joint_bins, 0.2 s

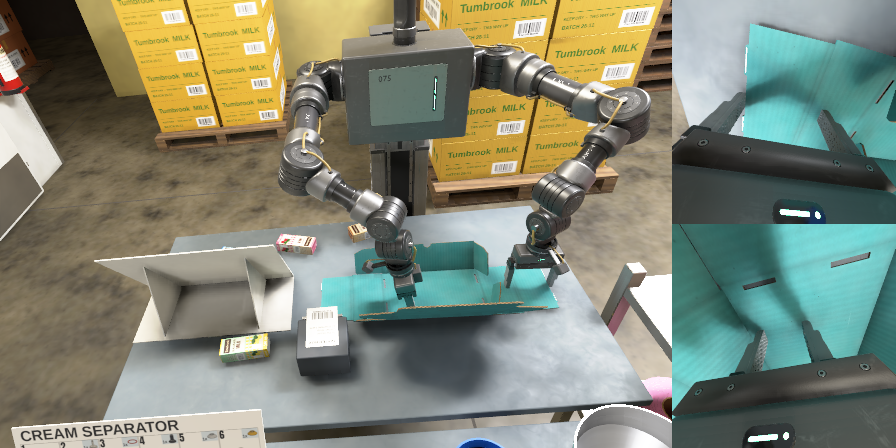R joints 82 8 -108 76 -59 2 68, 551 -36 796, 0 20 -98, -100 0 0, 49. L joints 90 34 -121 96 -58 -2 -30, 514 281 800, 0 -3 -100, -1 -100 3, 101. Torso joints 732. Base. Camera 1298 -145 1685, -77 -7 -63, -1 100 -9

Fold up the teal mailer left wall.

128 128 128 128 128 128 128 115 134 128 131 132 123 131 132 231 128 128 128 128
